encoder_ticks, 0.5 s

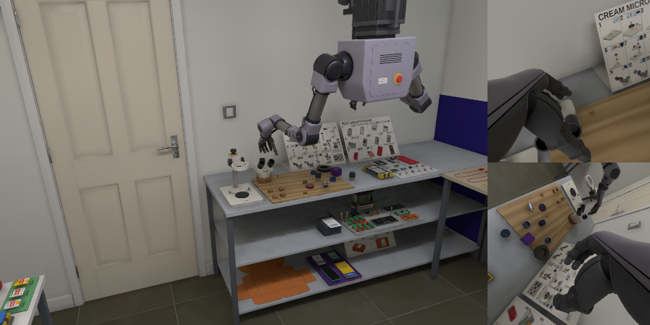R joints 11 43 125 65 -95 -61, 459 -350 1212, 34 -24 -91, 10 97 -22, 53, tips 15 13 124, 24 81 125, 5 81 125, -11 40 66, -27 38 59. L joints 15 3 83 25 -67 -2, 558 212 992, -9 -34 -93, -99 10 6, 93, tips 15 8 124, 25 -97 127, 5 -102 125, -16 -102 122, -39 -99 105. Torso joints 762. Base. Camera -1225 1216 1639, 86 -39 -33, -43 -90 -5
2175,2542,3475,2793,962,1355,53,15,13,124,24,81,125,5,81,125,-11,40,66,-27,38,59,2222,2084,2997,2330,1291,2027,93,15,8,124,25,-97,127,5,-102,125,-16,-102,122,-39,-99,105,762,0,0,2048

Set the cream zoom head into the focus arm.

2175,2542,3475,2794,962,1355,53,15,12,124,24,81,125,5,82,125,-11,40,66,-27,38,59,2318,2030,2795,2093,1449,1944,93,15,8,124,26,-101,125,5,-103,126,-16,-102,122,-40,-100,105,762,0,0,2048
